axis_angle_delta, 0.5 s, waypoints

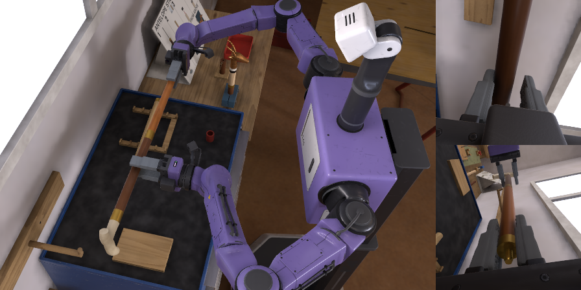R 523 -248 234, 21 98 -2, 2 2 100, 21. L 593 72 232, 98 -20 -2, 2 0 100, 37. Base. Camera 428 750 1237, -4 -60 -80, -100 -1 6

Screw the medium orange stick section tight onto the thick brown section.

right position: 0.1 1.2 0.1; rotation: 0.98 -0.19 0.06 0.6; gripper: 1.2
left position: 0.1 0.5 0.1; rotation: -0.02 -1.00 0.00 0.3; gripper: 2.9
base: 0.0 0.0 0.0
